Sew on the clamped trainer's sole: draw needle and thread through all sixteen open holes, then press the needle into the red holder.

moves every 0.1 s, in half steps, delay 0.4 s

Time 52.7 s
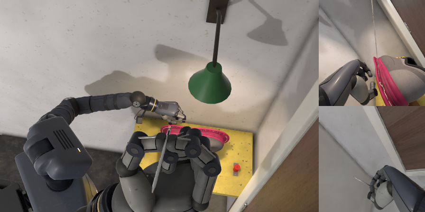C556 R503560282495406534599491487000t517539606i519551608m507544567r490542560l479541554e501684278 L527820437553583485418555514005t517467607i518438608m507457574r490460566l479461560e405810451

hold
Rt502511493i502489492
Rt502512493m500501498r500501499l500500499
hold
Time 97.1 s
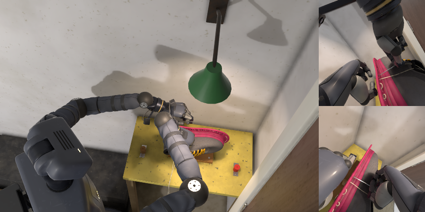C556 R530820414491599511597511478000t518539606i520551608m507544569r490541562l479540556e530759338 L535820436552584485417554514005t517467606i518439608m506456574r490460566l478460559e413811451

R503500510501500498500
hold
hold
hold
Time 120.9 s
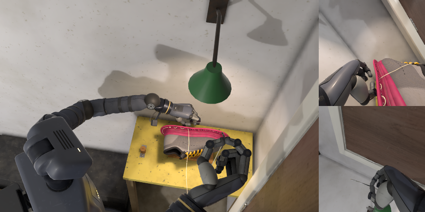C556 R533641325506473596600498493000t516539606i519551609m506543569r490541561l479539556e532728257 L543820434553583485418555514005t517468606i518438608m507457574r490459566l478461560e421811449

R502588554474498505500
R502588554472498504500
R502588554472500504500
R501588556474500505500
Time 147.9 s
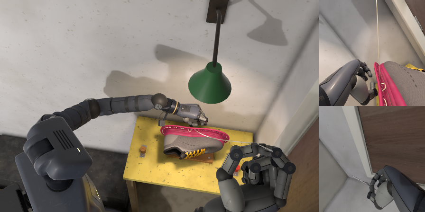C556 R534595298502432574599494492000t518539607i519551608m507545563r490543556l478542551e525708265 L551819433553584485417555514005t518468606i518438608m506456574r490460566l479461560e428808449

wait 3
R498492496503500500500
R499484492507500498500
R497482490507500498500
R497484490506500499500
hold
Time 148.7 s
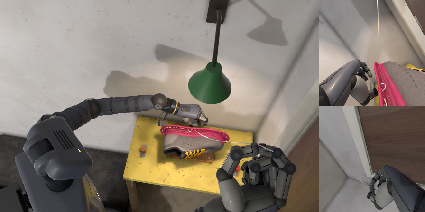C556 R534595298502432574599494492000t518539607i519551608m507545563r490543556l478542551e524708265 L551819433553584485417555514005t518468606i518438608m506456574r490460566l479461560e428808449

hold
hold
hold
hold
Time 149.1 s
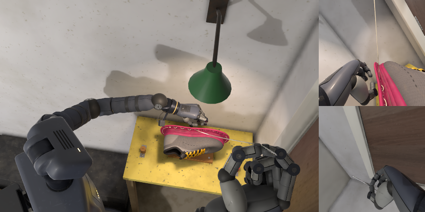C556 R534591296502429571599494491000t518539607i519551608m507545563r490543556l478542551e524706266 L551819433553584485417555514005t518468606i518438608m506456574r490460566l479461560e428808449

hold
hold
hold
hold
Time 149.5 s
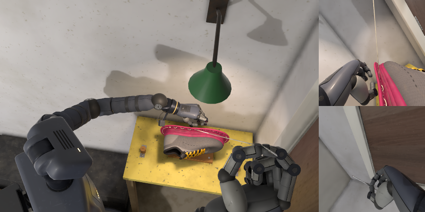C556 R534591296502429570599494491000t518539607i519551608m507545563r490543556l478542551e524706266 L551819433553584485417555514005t518468606i518438608m506456574r490460566l479461560e428808449

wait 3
R500514507494500501500
R501534518489500502500
R502556531483500502500
R504574541476500505500e516538475
R507584548471500506500e514540471
R504588551469500504500
R503590552469498504500
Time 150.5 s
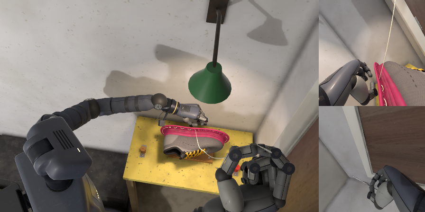C556 R534598300503434575599494491000t518539607i519551608m507545563r490543556l478542551e526710265 L551818433553584485417555514005t518468606i518438608m506456574r490460566l479461560e428808449

R503590552471498506500
R505590554472500504500
R502590554472500504500e506534482
R503588552472500504500e503530482
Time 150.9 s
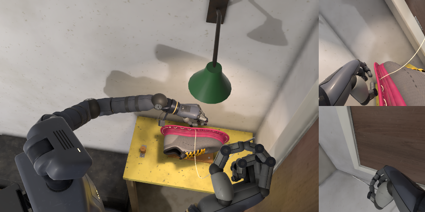C556 R535618311505452588600496493000t518539607i519551608m507545563r490543556l478542551e529719260 L551818433553584485417555514005t518468606i518438608m506456574r490460566l479461560e428808449

R503588552472500504500e504528485
R503588552472500504500
R505590554474500505500
R506590555472500507500
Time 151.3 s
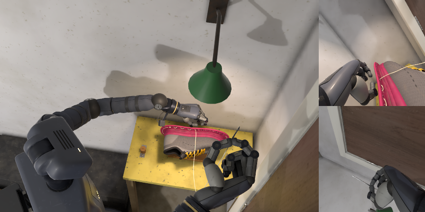C556 R536639323506471595600498493000t518539607i519551608m507545563r490543556l478542551e531727256 L551819433553584485417555514005t518468606i518438608m506456574r490460566l479461560e428808449

R503590555472498504500
R503590555472498504500
R505588554474500505500
R505588554474500505500e505508506
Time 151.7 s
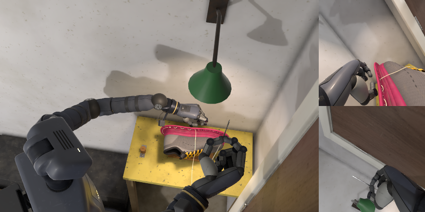C556 R537659335507491599600500493000t518539607i519551608m507545563r490543556l478542551e532732255 L551818433553584485417555514005t518468606i518438608m506456574r490460566l479461560e428808449

R503590555472500504500
R502590554472500504500
R503590555474500505500
R505588556474500505500
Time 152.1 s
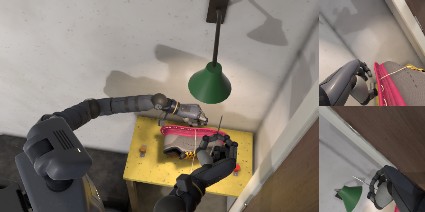C556 R538680347506511599600502493000t518539607i519551608m507545563r490543556l478542551e534736256 L551818433553584485417555514005t518468606i518438608m506456574r490460566l479461560e428808449

R505590556472500504500
R503590555472500504500
R503590555474500505500e514504535
R505588556474500505500
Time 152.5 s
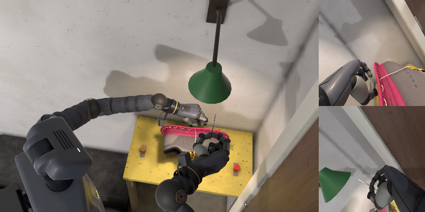C556 R539700359506531595600504493000t518539607i519551608m507545563r490543556l478542551e537738261 L551819433553584485417555514005t518468606i518438608m506456574r490460566l479461560e428808449

R505588556474500505500
R505590556474500505500
R505592556474500505500
R505592554472500504500
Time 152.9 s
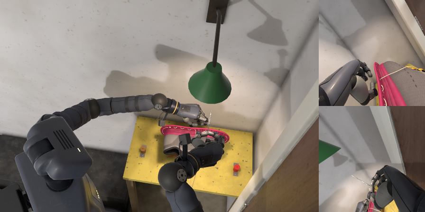C556 R540721371504550587599506492000t518539607i519551608m507545563r490543556l478542551e540739270 L551819433553584485417555514005t518468606i518438608m506456574r490460566l479461560e428808449

R503594550472500504500e508512556
R503596542472500504500e505512549
R506598535472500504500e505518544
R507602528471500506500
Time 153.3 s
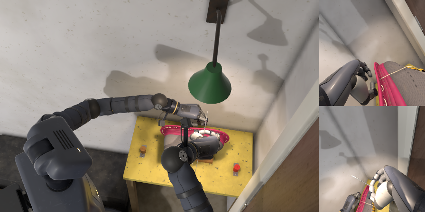C556 R541742383502566575599508491000t518539607i519551608m507545563r490543556l478542551e543743282 L551819433553584485417555513005t518468606i518438608m506456574r490460566l479461560e428808449

R507604520471502506500
R507604518469502504500
R508604516469500504500e500526537
R507604518471500506500e497524540
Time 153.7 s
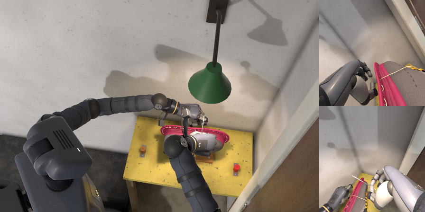C556 R542764390499581559599509489000t518539607i519551608m507545563r490543556l478542551e544747293 L551818433553584485417555514005t518468606i518438608m506456574r490460566l479461560e428808449

R507604520471500506500e495528546
R507604528472500504500e490530560 L500498500
R505600536472500504500
R504590545475500504500
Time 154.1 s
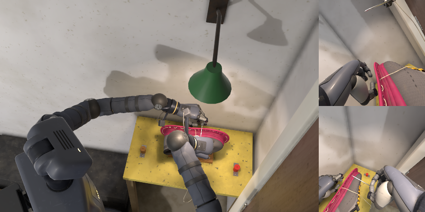C556 R544787393496592539599510486000t518539607i519551608m507545563r490543556l478542551e544753302 L551819433553584485417555514005t518468606i518438608m506456574r490460566l479461560e428808449

R504578548480500503500
R504556538486500502500
R501534526492500501500
R500516513
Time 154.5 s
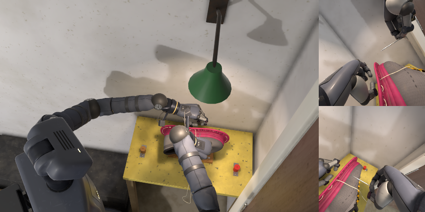C556 R545809400493598519598511484000t518539607i519551608m507545563r490543556l478542551e541760316 L551818433553584485417555514005t518468606i518438608m506456574r490460566l479461560e428809449

hold
hold
hold
hold
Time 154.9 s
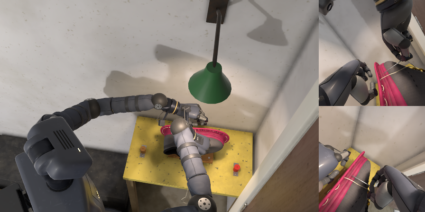C556 R545818406491599511598510483000t518539607i519551608m507545563r490543556l478542551e537764325 L551818433553584485417555513005t518468606i518438608m506456574r490460566l479461560e428809449

hold
hold
hold
hold
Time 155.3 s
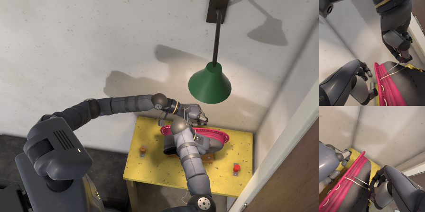C556 R545818406491599512598510483000t518539607i519551608m507545563r490543556l478542551e537764325 L551818433553584485417555514005t518468606i518438608m506456574r490460566l479461560e428809449

hold
hold
hold
hold
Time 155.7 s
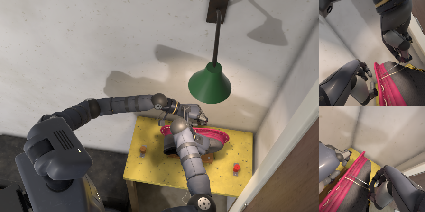C556 R545818406491599512598510483000t518539607i519551608m507545563r490543556l478542551e537764325 L551818433553584485417555514005t518468606i518438608m506456574r490460566l479461560e428809449

hold
hold
hold
hold
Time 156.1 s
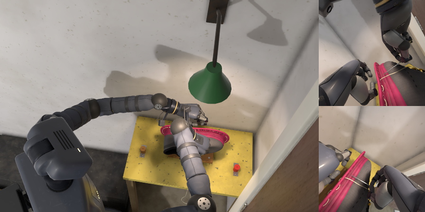C556 R545818406491599512598510483000t518539607i519551608m507545563r490543556l478542551e537764325 L551818433553584485417555513005t518468606i518438608m506456574r490460566l479461560e428809449

hold
hold
R499500504506502499500
R500500510511506498500
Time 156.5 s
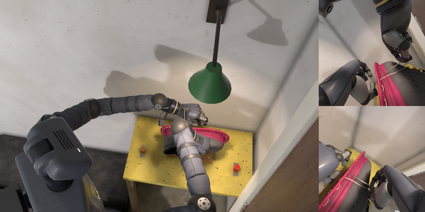C556 R545818406491599512598510483000t518539607i519551608m507545563r490543556l478542551e537764325 L551818433553584485417555514005t518468606i518438608m506456574r490460566l479461560e428809449

R502500511510504497500
R503500512
R502500514500500500500
R501500516
R503500520
